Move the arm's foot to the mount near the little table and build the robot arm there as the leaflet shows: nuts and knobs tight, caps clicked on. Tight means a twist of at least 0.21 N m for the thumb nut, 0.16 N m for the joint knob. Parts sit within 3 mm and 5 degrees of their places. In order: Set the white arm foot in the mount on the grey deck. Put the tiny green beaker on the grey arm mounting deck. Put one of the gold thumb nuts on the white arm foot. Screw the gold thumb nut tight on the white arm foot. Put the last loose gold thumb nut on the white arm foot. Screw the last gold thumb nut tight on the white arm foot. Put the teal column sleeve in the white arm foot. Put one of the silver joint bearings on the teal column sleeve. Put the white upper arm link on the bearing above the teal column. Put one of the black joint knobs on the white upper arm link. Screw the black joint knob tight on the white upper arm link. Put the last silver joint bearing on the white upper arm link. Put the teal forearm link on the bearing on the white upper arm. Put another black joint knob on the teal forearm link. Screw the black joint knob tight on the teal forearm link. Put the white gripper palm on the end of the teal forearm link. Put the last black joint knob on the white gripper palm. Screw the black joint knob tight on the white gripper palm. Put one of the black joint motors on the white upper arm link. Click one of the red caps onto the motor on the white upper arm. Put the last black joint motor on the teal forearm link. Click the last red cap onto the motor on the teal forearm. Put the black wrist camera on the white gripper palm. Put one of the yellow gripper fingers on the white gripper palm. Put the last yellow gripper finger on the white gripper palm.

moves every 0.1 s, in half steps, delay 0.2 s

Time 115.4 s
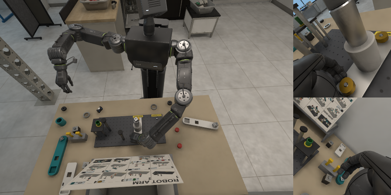C555 R381654378500600500505500400040t512513604i520565605m506565605r492534555l482533550e378620475 L480721323506598517595500470036t513485605i520436605m505436605r492466554l482467549e551653354

L504500502502456501500
L504500502500456500500l501500501e538484497
L504500502500454500500
L504500502500454500500m499500500
L504500500500454500500m499500500
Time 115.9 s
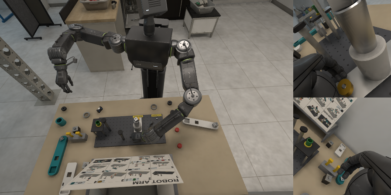C555 R381654378500600500505500400040t512513604i520565605m506565605r492534555l482533550e378619475 L480721324500598518600500502036t513485605i520436605m506437605r492466555l482467550e561651353

L504500502500456500500
L504500502500456500500e506458489
L503500504500456500500
L505500503500454500500
L504500505502456501500e493466492
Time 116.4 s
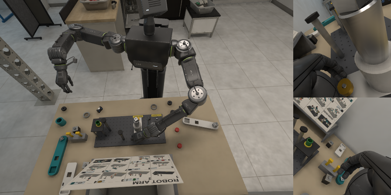C555 R381654378500600500505500400040t512513604i520565605m506565605r492534555l482533550e378619475 L480721324495598517595500532036t513485605i520436605m505437605r492466556l482467550e564646352

L503500506502456501500
L502500505502456501500
L503500504500460500500
L502500501500472500500
hold
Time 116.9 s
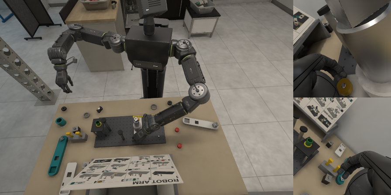C555 R381654378500600500505500400040t512513604i520565605m506565605r492534555l482533550e378619475 L480721324490598514580500560036t513485605i520436605m505436605r492466556l482467550e565640351

hold
hold
hold
Lt500497500i500502500m500501501
Lt500492500i500507500m500507500
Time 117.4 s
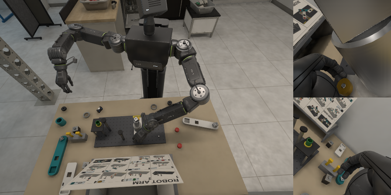C555 R381654378500600500505500400040t512513604i520565605m506565605r492534555l482533550e378619475 L480721324488598513572500569036t513485605i520436605m505437605r492466556l482467550e567643352

Lt500487500i500512500m500512500
L504500502t500497499i500501500m500503499
Lt501490497i500503499m500505498r500500499l500500499
Lt502481493i499508497m500507496r500500497l500500498
Lt503475491i498512496m499511496
Lm499511496l501500498
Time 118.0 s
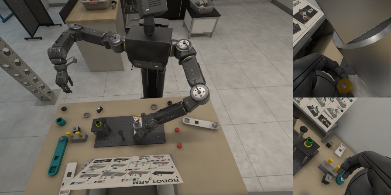C555 R381654378500600500505500400040t512513604i520565605m506565605r492534555l482533550e378619475 L480721324488598513572500569024t513478605i520442605m505442605r492466555l482467550e567643352

Li498512497m499512496r500500498l501500498
L503498499500508500500r500500498
L503500499500520500500r500500498l500500498
L502500501500528500500
L502500501500532500500r500500498l500500498
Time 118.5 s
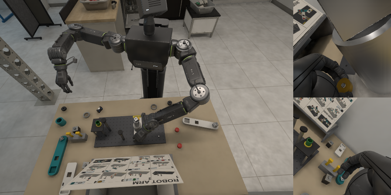C555 R381654378500600500505500400040t512513604i520565605m506565605r492534555l482533550e378619475 L480721324488598513574500567020t512476604i520444605m505443604r492467552l483467547e567643352

L502498501500532500500
L502498501500534500500
L502498501500534500500t499477491i499512496m501509497r500499498l500499499
L501498503499534502500
L501498503499534502500
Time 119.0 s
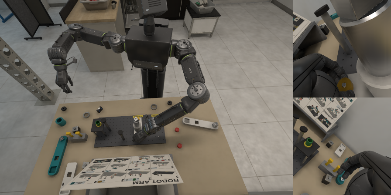C555 R381654378500600500505500400040t512513604i520565605m506565605r492534555l482533550e378619475 L480721324492598516587499549019t516476604i520443605m504445604r492467549l482467545e563637350

L501498503499534502500t495477491r500499499l500499499
L500498504500536500500
L500498504500536500500
L500498504500536500500t492477491r499499499
L502498505499536502500
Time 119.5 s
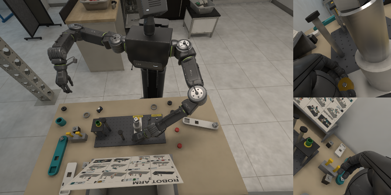C555 R381654378500600500505500400040t512513604i520565605m506565605r492534555l482533550e378619475 L480721323496598517596499526019t518476604i520443605m504445604r492465547l482465543e564645352

L502498505499530502500
L501498503500522500500
L502498501500516500500t491478491i498510497r500499500
L503498499500514500500
L503498499500512500500
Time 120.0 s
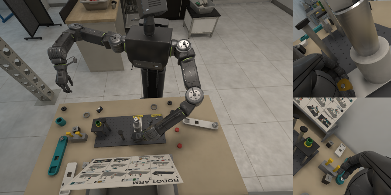C555 R381654378500600500505500400040t512513604i520565605m506565605r492534555l482533550e378619475 L480721324499598518600500506018t517476604i520445605m505444604r491465547l482465543e561650353

L503498499500512500500
L503498499500518500500t489478491
L503498499500526500500
L502498501500532500500
L501498498500534500500
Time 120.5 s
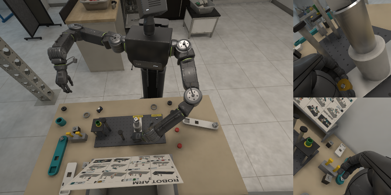C555 R381654378500600500505500400040t512513604i520565605m506565605r492534555l482533550e378619475 L480721324501598518600500496019t517476604i519445605m505444604r491464547l482465543e559651353

L501498498498530499500
L502498496498522499500
L500498496498516499500
L501498494500514500500
L501498494500512500500t488479491i500507498m500511497e479494498
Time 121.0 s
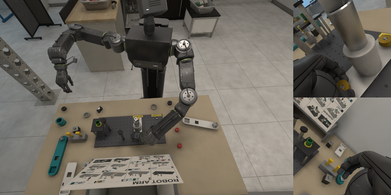C555 R381654378500600500505500400040t512513604i520565605m506565605r492534555l482533550e378619475 L480721325504598518597500476017t517475604i519447604m505443605r491464547l482465543e553653354

L501498494500512500500
L500498496498518499500
L500498496498524499500
L500498496498522499500
hold
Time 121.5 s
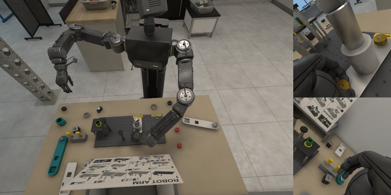C555 R381654378500600500505500400040t512513604i520565605m506565605r492534555l482533550e378620475 L480721325506598517594500466017t518475604i520447604m505443605r491464547l482465543e549653354

hold
hold
hold
L502500501500500500500
hold
hold
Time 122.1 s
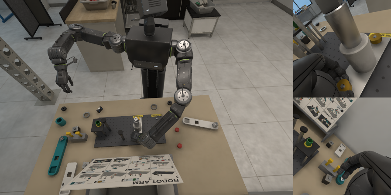C555 R381654378500600500505500400040t512513604i520565605m506565605r492534555l482533550e378620475 L480721324507598516591500459018t515476604i521446605m505443605r491464547l482465543e546653354

hold
Lt493479492i499506498m501511496
Lt495490497i499503499m501505498
Lt500501500i500499500m499500500
Lm499499500
Lt499501500i500498500m500498500
Lt498501500i500498500m500497500
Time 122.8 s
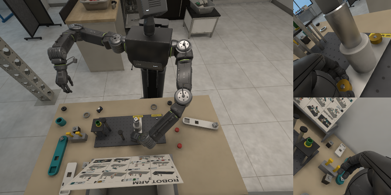C555 R381654378500600500505500400040t512513604i520565605m506565605r492534555l482533550e378620475 L480721324507598517591501459020t516477604i520445605m505443605r491464547l482465543e546653354

Lt498503499i500497500m500496500
Lt498508499i500493500m500492500r500500502l500500502
Lt498507500m501492501r500500503l501502504
Lt498504501m501492501r500503504l500501503
Lr500502505l500502504
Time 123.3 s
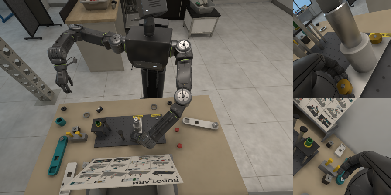C555 R381654378500600500505500400040t512513604i520565605m506565605r492534555l482533550e378620475 L480721324507598517591500459032t514483604i521439605m504437605r491464548l482465544e546653354

L502498501500492500500r500501502l500501503
L502500501500478500500i499500501r500500502
L502500501500466500500r500500502
L502500501500458500500m500500501l501500501
L504500500500456500500r500500502
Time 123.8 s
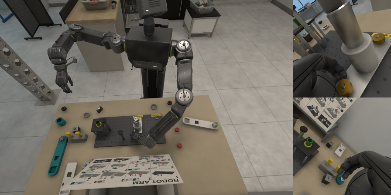C555 R381654378500600500505500400040t512513604i520565605m506565605r492534555l482533550e378620475 L480721324506598517594500466039t513485605i520436605m506432605r491466553l482467549e548653354

L504498500500454500500m500503500
L504498502499454502500e543484496
L504498502500454500500m500505499
L504500502498456499500m500505499
L504500502500456500500
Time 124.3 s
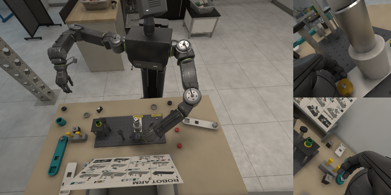C555 R381654378500600500505500400040t512513604i520565605m506565605r492534555l482533550e378620475 L480721324501598518600500498039t513485605i520437606m506431606r491466555l482467550e558651353

L506498501500454500500m499506499
L506498501500454500500m499507499
L507498499498454499500e502448488
L506500501498454499500m498510498
L506500501500454500500m498511498e490450490
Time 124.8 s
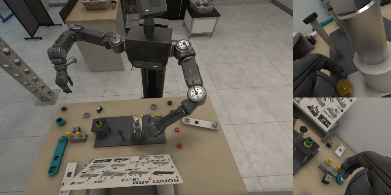C555 R381654378500600500505500400040t512513604i520565605m506565605r492534555l482533550e378620475 L480721324495598517594499533040t513485605i520437606m507429606r491466555l482467550e564643351

L508500502500456500500m497513497
L509500500500456500500m497514497
L509500500500454500500m498516496
L509498500500462500500m499518496
L504498502498476499500m500513496
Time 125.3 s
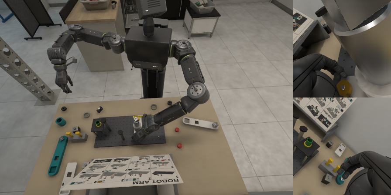C555 R380655378500600500505500400040t512513604i520565605m506565605r492534555l482533550e378620475 L479721324490598515581499559039t513485605i520437606m504430606r491466555l482467550e563637350

Lm500501500
Lm501499501
L502498501m501497501
Lm501496501
Lt500495500i500504500m501502501
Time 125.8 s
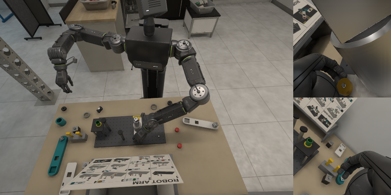C555 R381654378500600500505500400040t512513604i520565605m506565605r492534555l482533550e378620475 L480721324489599513572499570033t512485605i520437606m504441604r491466555l482467550e566642352

Lt500490500i500510500m500508501
L502498501t500494500i500506500m500504501
L502498501t501490498i500505499m500503499r500500499
Lt502481493i499508497m500507496r500500498l500500498
Lt503471488i498514495m499512494
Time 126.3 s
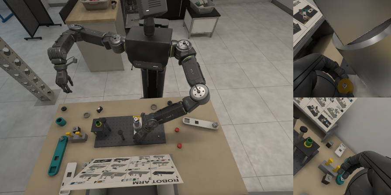C555 R381654378500600500505500400040t512513604i520565605m506565605r492534555l482533550e378620475 L480721324489599512572499570023t513478605i520443606m505442605r492466555l482467550e566642352

Lt503472488m499513495r500500498l501500498
Lt503471488i498516495m499515495r500500498l501500498
L502498501500502500500t502472488r500500498
L502498501500512500500r500500498l500500498
L502498501500524500500t501479493i499511497m501510497r500500498l500500498
L502498501500530500500r500500498
L502498501500532500500t500480493r500500498l500499498
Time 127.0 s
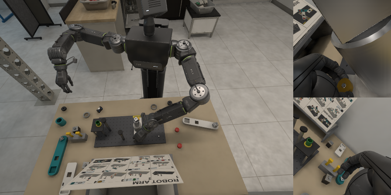C555 R381654378500600500505500400040t512513604i520565605m506565605r492534555l482533550e378620475 L480721324489599513573499568020t513476604i520444605m504444605r492466551l483467546e566641351

L502498501500534500500m500509496r500499498e478478495
L502498501499534502500t500478492i498512496
L502498501499534502500i498513496m500509496r500499499l500499499
L501498503499534502500t498475490i498514495m500510496r500499499
L501498503500536500500t498472488i498515495m500511496
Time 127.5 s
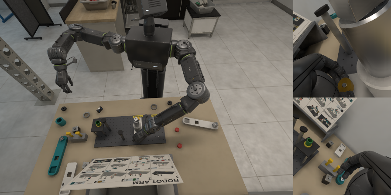C555 R381654378500600500505500400040t512513604i520565605m506565605r492534555l482533550e378619475 L480721324493599515587499549020t515477604i520444605m504445604r492466548l482466544e562636350

L501498503502536501500t497471487l500499499
L500496504501536503500i497515495r499499499
L500496504499536502500m501510496
L500498504499536502500
L500498504500534500500t494472487i499516494
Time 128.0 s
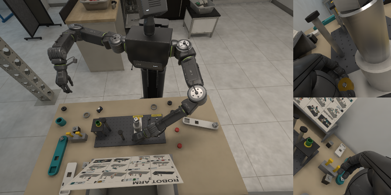C555 R381654378500600500505500400040t512513604i520565605m506565605r492534555l482533550e378619475 L480721323496598517596499527018t517476604i520444605m504446604r492465547l482465543e563645352

L502496505500528500500
L502496505500520500500t491472487i499517494
L501496507500516500500
L503498504500498500500t490472487
hold
